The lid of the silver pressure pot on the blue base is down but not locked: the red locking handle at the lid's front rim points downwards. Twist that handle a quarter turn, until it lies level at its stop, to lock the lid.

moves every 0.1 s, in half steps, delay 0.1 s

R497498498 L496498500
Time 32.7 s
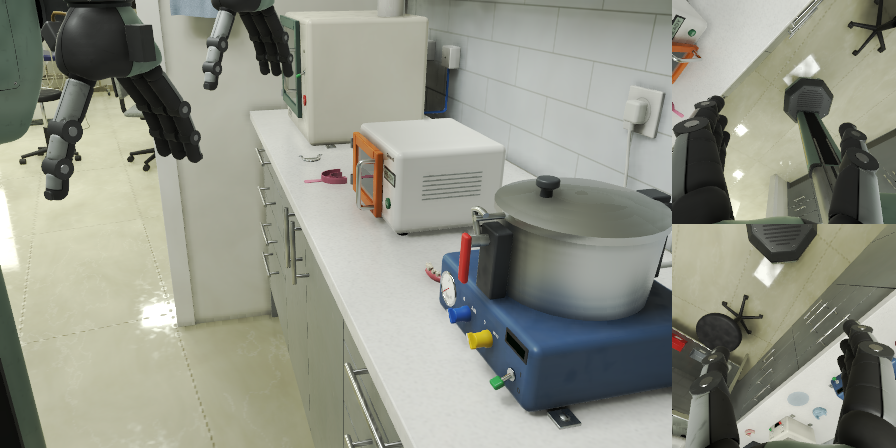C523 R448543389500600500552500585126t500425645i523574647m500574647r477574647e382456353 L468533470500600499448499415126t500576645i523426647m500426647r477426647e437449539

R502504501499498493500t500503500i500496500m500496500r500496500
R513512505498494483500t500507500i500493500m500493500r500493500
R526520507496490475500t500510500i500490500m500490500r500490500
R536528509494488469500t500511500i500490500m500490500r500490500
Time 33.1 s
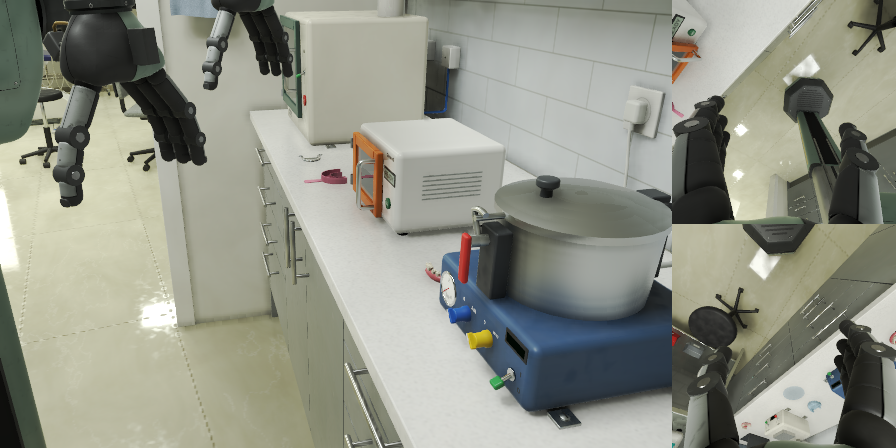C523 R451545390511599499548496587118t500431646i523566647m500566647r477566647e382457351 L467533470500600499448499415126t500576645i523426647m500426647r477426647e437449539

R546534512496486466500t500509499i500490499m500490499r500490499
R551538515496488466500t500507499i500490499m500490499r500490499
R554540514494488465500t500506500i500489500m500489500r500489500
R554540514495486463500t500506500i500489500m500489500r500489500
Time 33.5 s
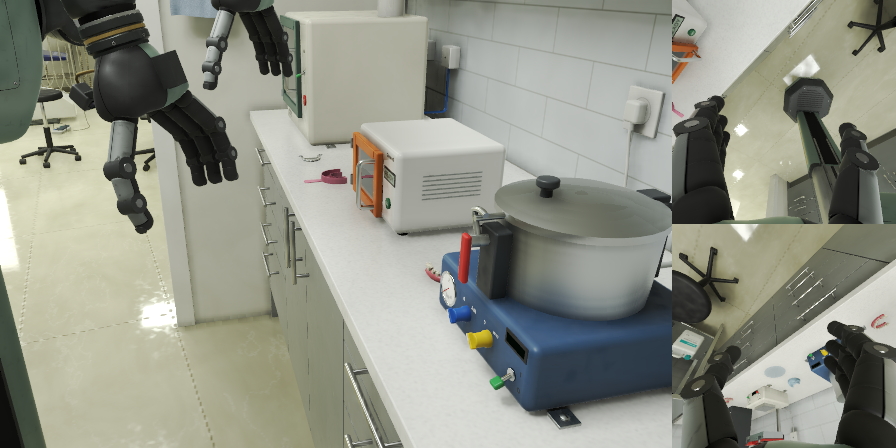C523 R463553393535594496538489592096t500440645i523554646m500554646r477554646e385462349 L468533470500600499448499415126t500576645i523426647m500426647r477426647e437449539

R554538514495486463500t500507500i500489500m500489500r500489500e519530495
R555538512494486465500t500509500i500488500m500488500r500488500e523532499
R555536512494486465500t500509500i500489500m500489500r500489500e525538496
R557536513495488463500t500510500i500495500m500495500r500495500e528546495
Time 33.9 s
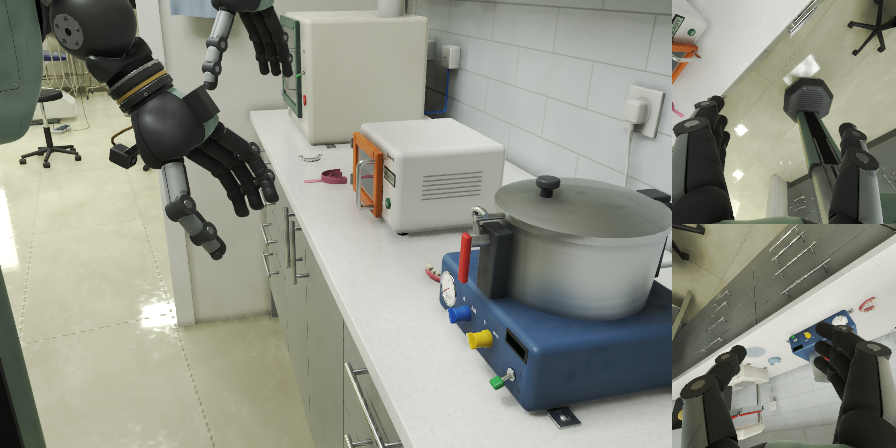C523 R477561396558581498525485596074t500448645i523540647m500540647r477540647e390469348 L467533470500600499448499415126t500576645i523426647m500426647r477426647e437449539

R558538514495488463500t500510500i500496500m500496500r500496500e528552495
R558536514494486465500t500510500e528556495
R559534512494486465500t500499500i500499500m500499500r500499500e525558496
R559534512495486463500t500505500i500495500m500495500r500495500e526560498
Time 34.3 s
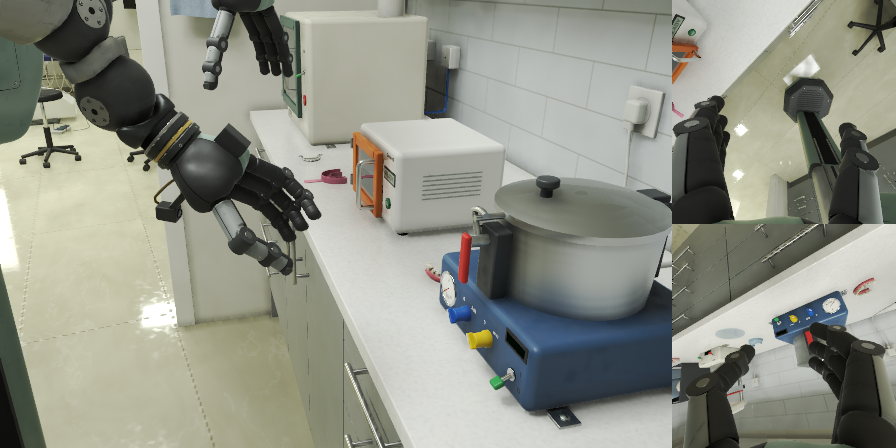C523 R491569399577564501512484598062t500457645i523537647m500537647r477537647e396480348 L468533470500600499448499415126t500576645i523426647m500426647r477426647e437449539

R561532513495486463500t500501499i500499500m500499500r500499500
R561530513494486465500t500504499e525576500
R563530514494486465500i500501500m500501500r500501500e523594499
R565528515495486463500t500508499i500497499m500497499r500497499e522602505
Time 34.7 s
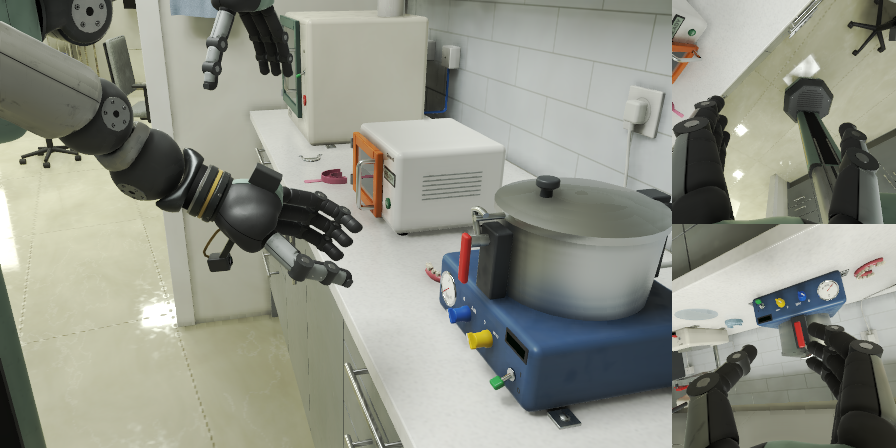C523 R505576402590542507499487599058t500460645i523535647m500535647r477535647e401496348 L468533470500600499448499415126t500576645i523426647m500426647r477426647e437449539

R563522514495486463500t500502500i500501500m500501500r500501500e521600512
R559518512495486463500t500501500e518604521
R553512511495484463500e512598527
R544508511494484462500e510596535
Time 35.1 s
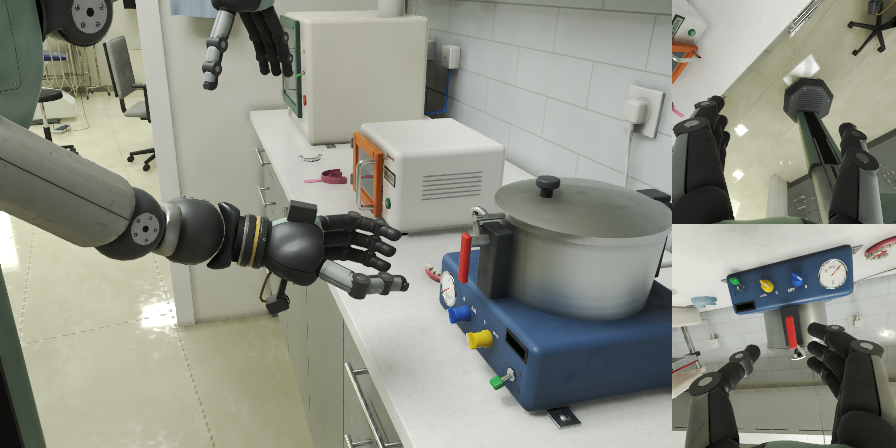C523 R519580404597519515487493599056t500462644i523536647m500536647r477536647e405516352 L468533470500600499448499415126t500576645i523426647m500426647r477426647e437449539

R535504511493488467500e504592534
R524502506496490475500e499578527
R512498502498494483500e496552519
R503498499
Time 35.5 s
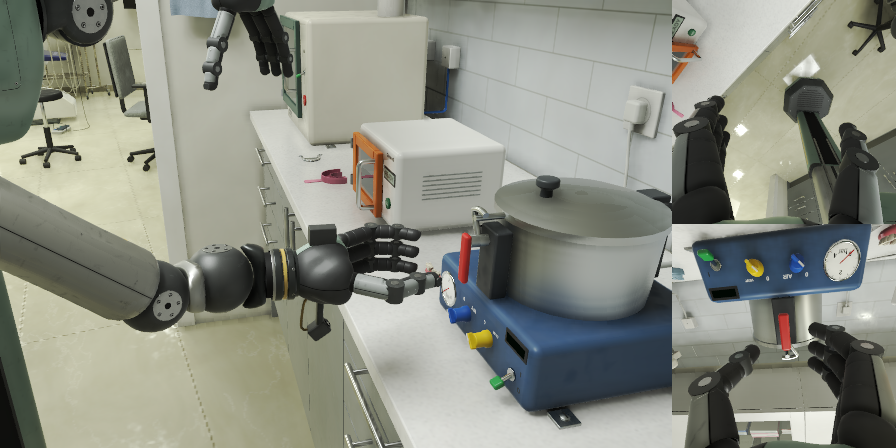C523 R525580406598501521479500598056t500462644i523536647m500536647r477536647e405532357 L468533470500600499448499415126t500576645i523426647m500426647r477426647e437449539

hold
hold
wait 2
R496496500
hold
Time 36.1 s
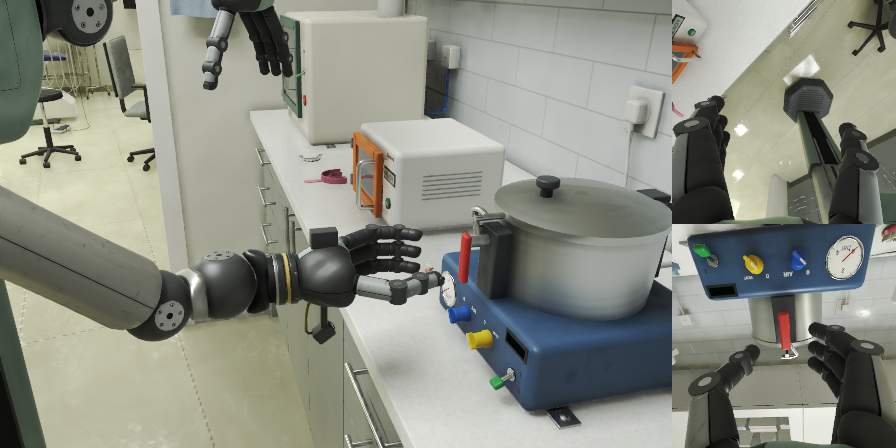C523 R525581406598500521479500598056t500462644i523536647m500536647r477536647e405532357 L468533470500600499448499415126t500576645i523426647m500426647r477426647e437449539

hold
R496496500
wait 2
R508500502t500502500i500498500m500498500r500498500
R519500504t500505500i500495500m500495500r500495500e504522518
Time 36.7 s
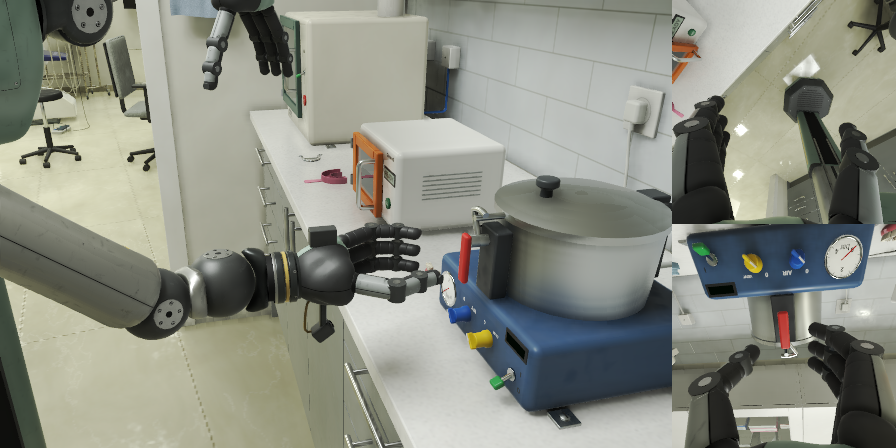C523 R526580406598500521479500598056t500462644i523536647m500536647r477536647e405533358 L467533470500600499448499415126t500576645i523426647m500426647r477426647e437449539

R526502507e501532523
R528502507t500505500i500495500m500495500r500495500e500536525
R528500507t500504500i500495500m500495500r500495500e502534529
R526500507t500504500i500495500m500495500r500495500
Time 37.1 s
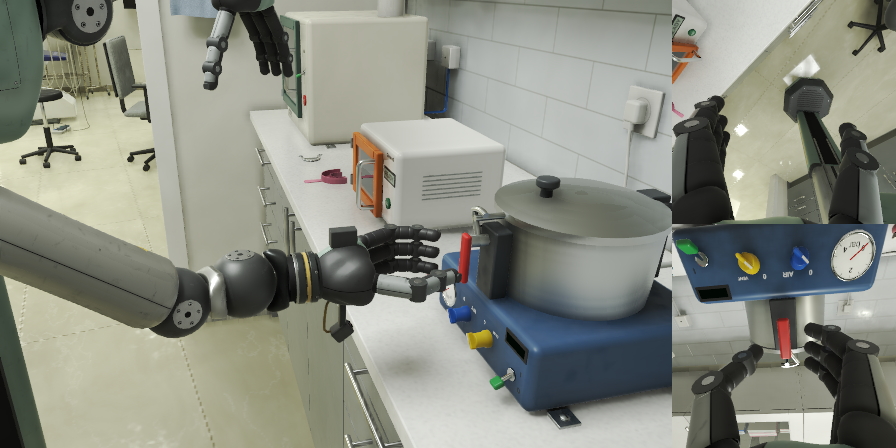C523 R532581407598500521479500598045t500467645i523530647m500530647r477530647e405539362 L468533470500600499448499415126t500576645i523426647m500426647r477426647e437449539

R521498507t500504500i500495500m500495500r500495500
R516496504t500504500i500495500m500495500r500495500
R512496502t500504500i500495500m500495500r500495500
R506498501t500504500i500495500m500495500r500495500
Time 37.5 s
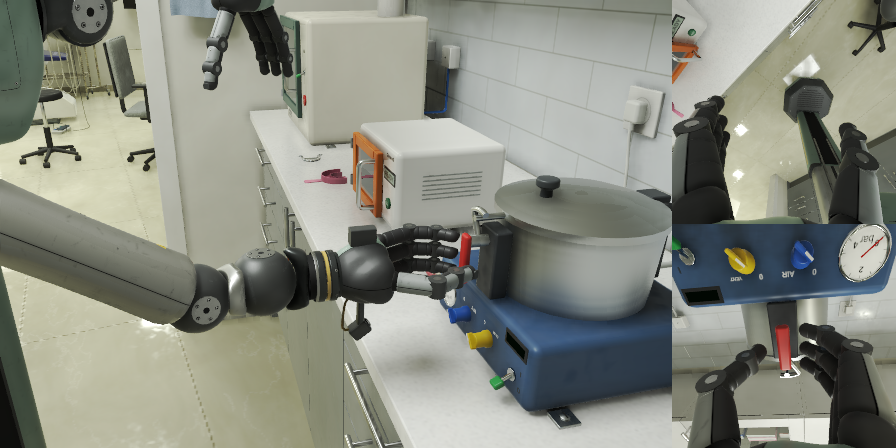C523 R537581408598500521479500598036t500471645i523524647m500524647r477524647e407541368 L468533470500600499448499415126t500576645i523426647m500426647r477426647e437449539

R502498501t500504500i500495500m500495500r500495500
R500496500t500504500i500495500m500495500r500495500
R498496499t500504500i500495500m500495500r500495500
Rt500504500i500495500m500495500r500495500
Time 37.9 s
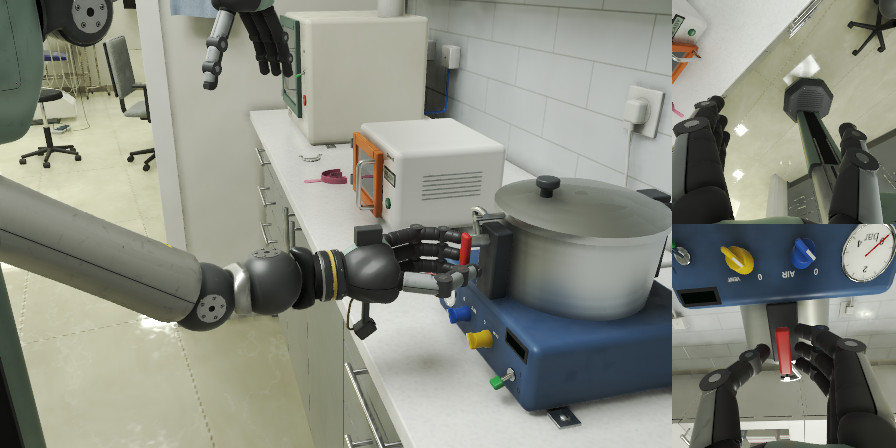C523 R538581409598500521479500598026t500476645i523519647m500519647r477519647e407541369 L468533470500600499448499415126t500576645i523426647m500426647r477426647e437449539

Rt500504500i500495500m500495500r500495500
Rt500504500i500495500m500495500r500495500
Rt500504500i500495500m500495500r500495500
R497496498497500498500t500504501i500495500m500498500r500499500
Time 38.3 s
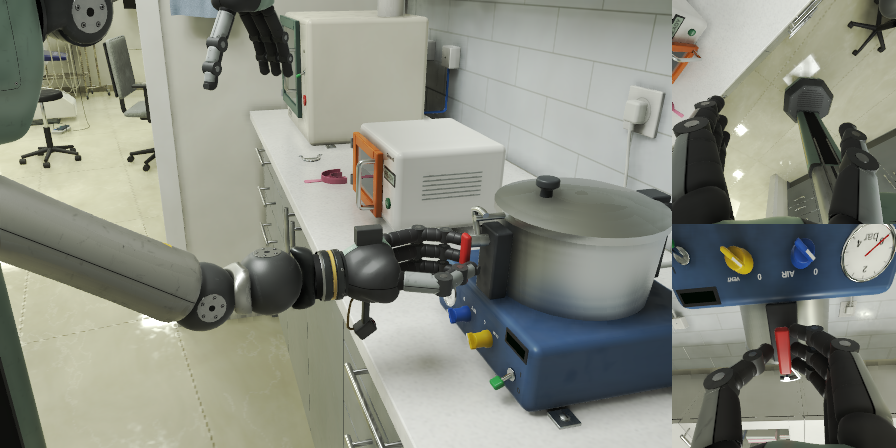C523 R538581409598500521479500598016t500480644i523514647m500514647r477514647e407541369 L468533470500600499448499415126t500576645i523426647m500426647r477426647e437449539

R498496495489500496500t500504501i500500499m500500499
R499496490478500495500t500504500i500501499
R500496488470500492500t500506500i500500499e499504502
R500496488464500491500t500506500m500499500e497510501
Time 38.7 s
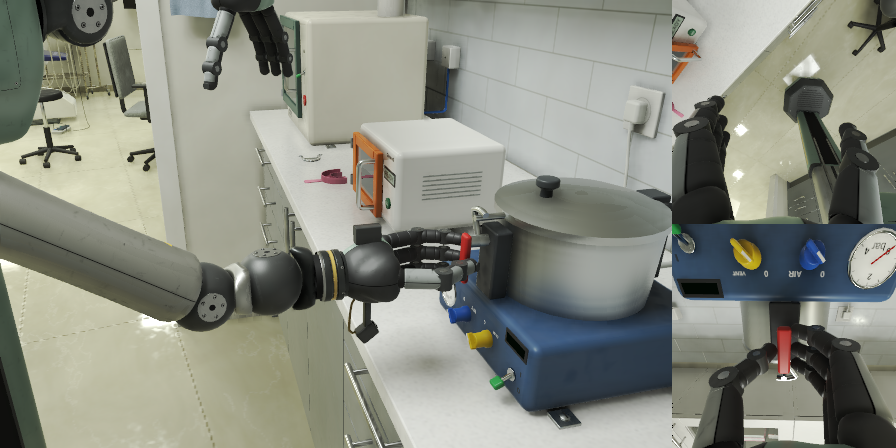C523 R538581409598500522478515597014t500484645i523518647m500516647r477514647e407541369 L468533470500600499448499415126t500576645i523426647m500426647r477426647e437449539

R499496486462500490500t500501500i500496499m500499500r500499500e499506502
R500496484462500490500t500508496i500488496m500494498r500494498e503498504
R504496481460502489500t500516492i500480494m500489496r500490497e500500504
R503496479460502489500t500520489i500475491m500486494r500489495e502500501
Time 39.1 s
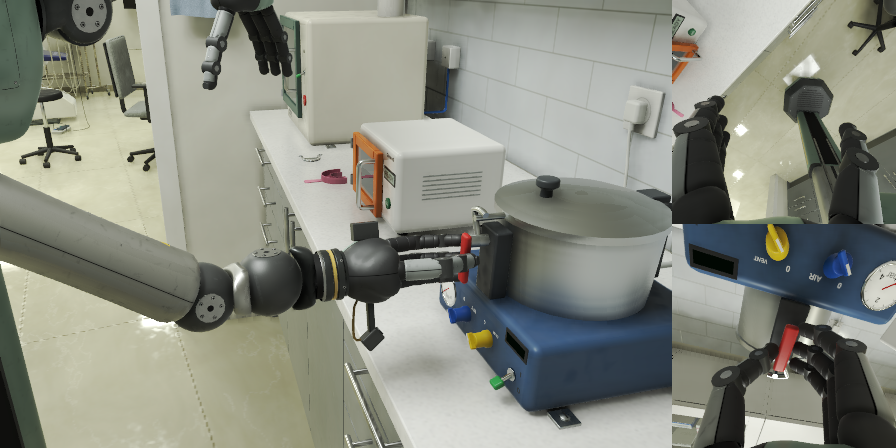C523 R538580408597500523479541589013t500486645i523524648m500517647r477510646e407541368 L467533470500600499448499415126t500576645i523426647m500426647r477426647e437449539

R502494480460502489500e502498501
R503494479458504488500i500475492m500486495r500494498e499498502
R500492479458502488500i500475491
R500490479458502488500t500518491r500494498e499500497
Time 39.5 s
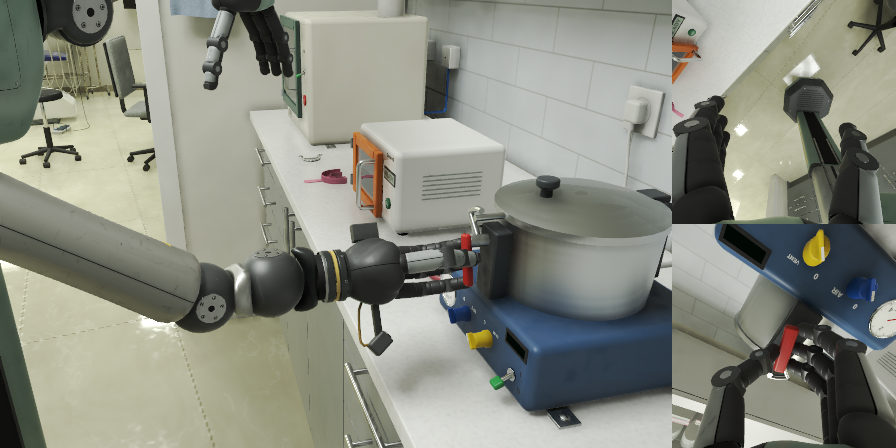C523 R539580406597500523482565574012t500486644i523523648m500516647r477509645e407540367 L468533470500600499448499415126t500576645i523426647m500426647r477426647e437449539

R501488482458502488500e500498500
R501488482460504489500e500498500 L497498498
R501486482458502488500e500496500
R500484484458502488500e501498498
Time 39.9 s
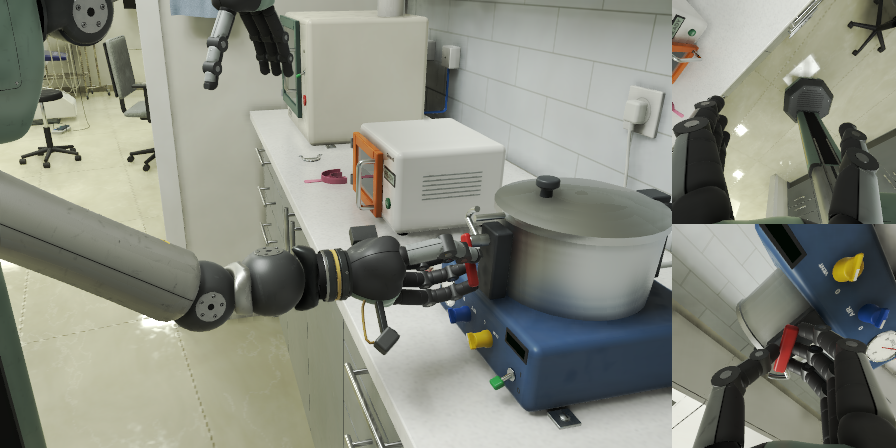C523 R539579405597501523487584553012t500486644i523523648m500516647r477509645e407539366 L468533470500600499448499415126t500576645i523426647m500426647r477426647e437449539

R500484484459502487500e500496500
R499482486459502487500e503492499
R499482486458502488500e503492499
R498480487460502489500e504492497
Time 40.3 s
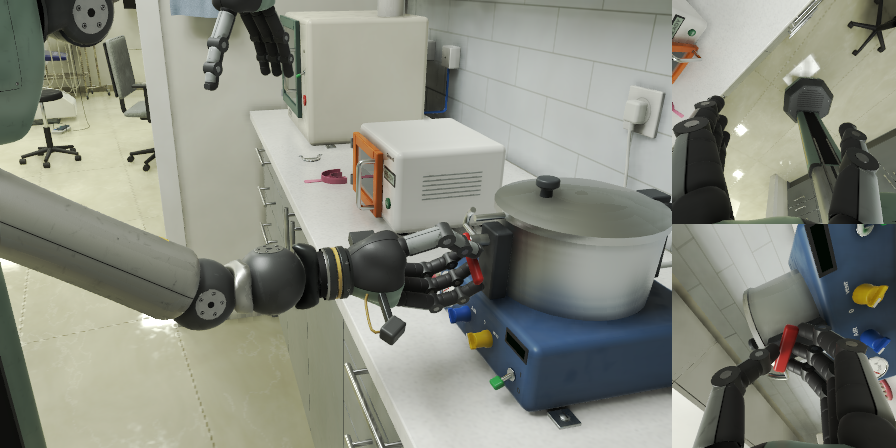C523 R539578404597501523493596527012t500486644i523523648m500516647r477509645e407537365 L468533470500600499448499415126t500576645i523426647m500426647r477426647e437449539

R498480487461502488500e502492501
R499480490459502487500e501494503
R498478492459502487500e502494501
R498478492461500488500e501496498
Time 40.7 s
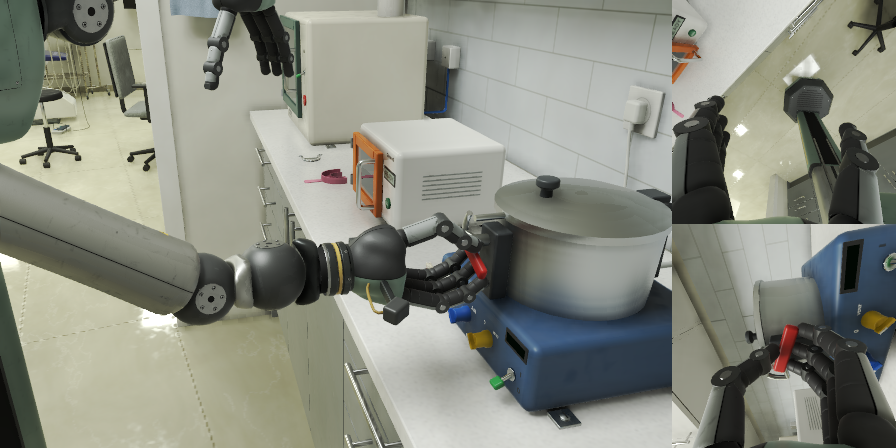C523 R539576403598501522499600500012t500486644i523523648m500516647r477509645e407536364 L468533470500600499448499415126t500576645i523426647m500426647r477426647e437449539

R497480494465500489500e503494499
R497480494471502491500
R496482495482502492500
hold
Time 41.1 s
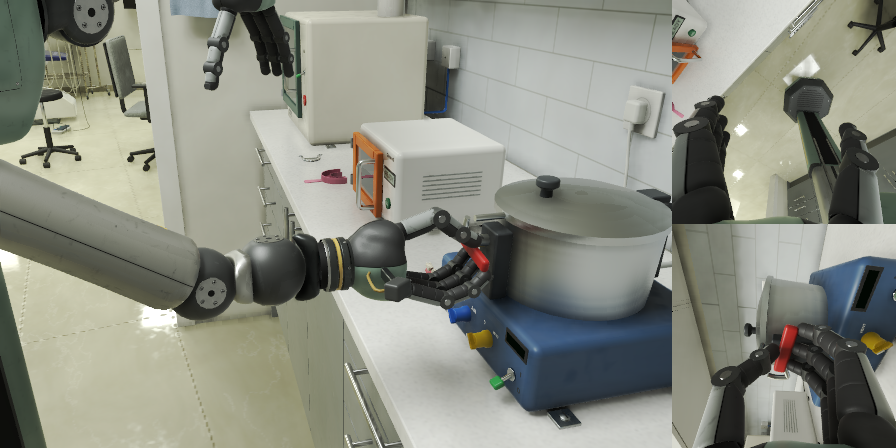C523 R539575403598501522503598481012t500486644i523523648m500516647r477509645e408534364 L468533470500600499448499415126t500576645i523426647m500426647r477426647e437449539

hold
R496482495493500496500
R497480498488500493500
R496476500485500494500e500500500
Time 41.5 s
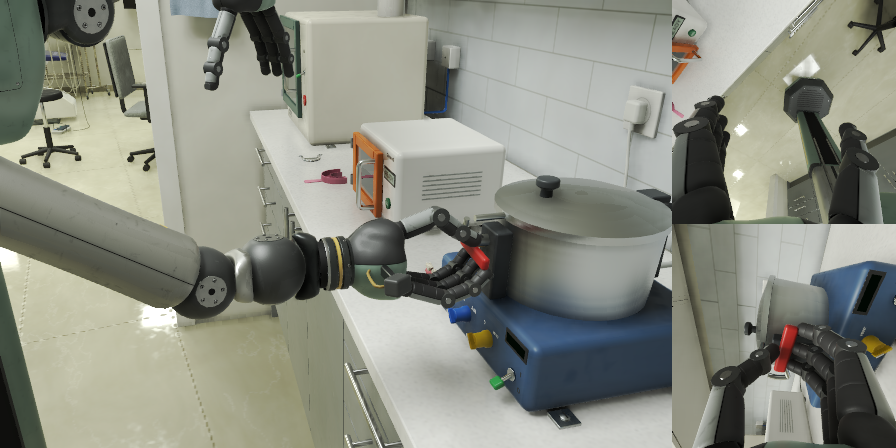C523 R539574403598501522504597477012t500487644i523523648m500516647r477509645e408533364 L468533470500600499448499415126t500576645i523426647m500426647r477426647e437449539

R495474502485500494500e499500497
R495476502486500492500t500516492i500475490m500485494
R495476502488500493500
Rt500518491i500479494m500486495
